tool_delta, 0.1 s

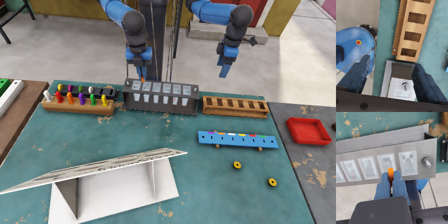R -66 526 611, 11 99 -1, -99 11 6, 8. L 277 497 651, 0 100 0, -6 0 -100, 72. Base. Camera 692, 6 78 62, 100 -8 0

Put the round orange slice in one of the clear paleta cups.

R501487502502500500499 L500500500 B500500500
